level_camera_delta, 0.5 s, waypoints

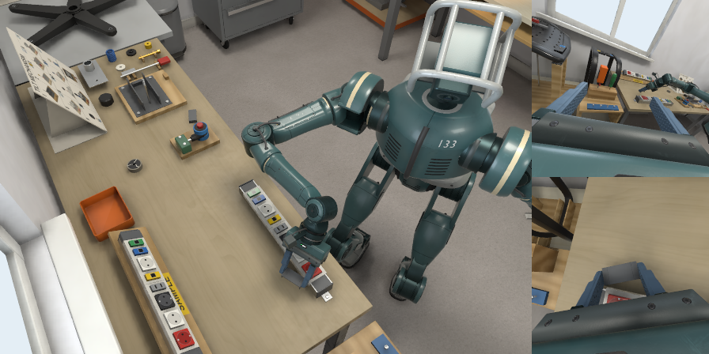R 54 1060 504, -31 84 -44, -81 0 59, 58. L 631 856 349, -98 7 -20, -21 -15 97, 110. Base. Camera 1893, -2 78 62, 100 2 0

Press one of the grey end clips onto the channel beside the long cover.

R537489497499431500493 L500500500 B500500500
